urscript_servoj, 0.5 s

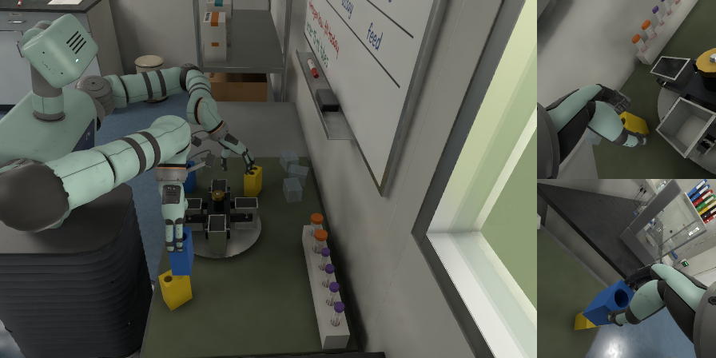R joints 139 79 -108 125 -135 143 -82, 421 -294 233, 0 -1 -100, -2 -100 1, 51, tips 13 8 105, 18 72 105, 3 72 105. L joints 93 53 -65 115 88 -99 103, 535 63 144, 0 0 -100, -98 19 0, 54, tips 13 -5 105, 18 -72 106, 4 -73 106. Torso joints 157. Base. Camera 549 -839 801, 7 79 -61, 100 -6 4
servoj([2.4195, 1.3831, -1.8916, 2.1852, -2.3516, 2.5038, -1.4330]) # right
rq_move(92) # right
set_thumb([0.013, 0.008, 0.105]) # right
set_index([0.018, 0.072, 0.105]) # right
set_middle([0.003, 0.072, 0.105]) # right
servoj([1.6278, 0.9184, -1.1403, 2.0133, 1.5313, -1.7268, 1.8006]) # left
rq_move(83) # left
set_thumb([0.013, -0.005, 0.105]) # left
set_index([0.018, -0.072, 0.106]) # left
set_middle([0.004, -0.073, 0.106]) # left
set_torso([0.157])
set_base([0.000, 0.000, 0.0000])

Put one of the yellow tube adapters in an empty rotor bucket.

servoj([2.3182, 0.9859, -1.7512, 1.9051, -2.2377, 2.4781, -1.3021]) # right
rq_move(139) # right
set_thumb([0.014, 0.028, 0.102]) # right
set_index([0.018, 0.058, 0.104]) # right
set_middle([0.003, 0.063, 0.104]) # right
servoj([1.4773, 1.0002, -1.0176, 1.8449, 1.5006, -1.4347, 1.1918]) # left
rq_move(85) # left
set_thumb([0.013, -0.006, 0.105]) # left
set_base([0.000, 0.000, 0.0001])
